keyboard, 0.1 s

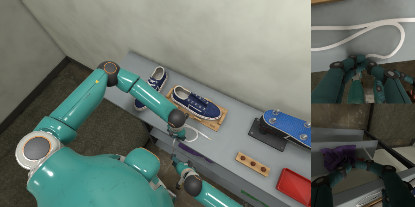R 23 941 128, -16 86 48, -87 -35 34, 32, tips 0 -34 145, 12 -8 133, -12 38 146. L 10 897 246, 0 100 0, 72 0 -69, 0, tips 0 5 144, 12 -3 146, -12 -3 145. Base. Camera 1693, -9 90 42, 99 10 0

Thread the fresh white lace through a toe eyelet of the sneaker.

R> a9 f1 w12 i3 e1 l1
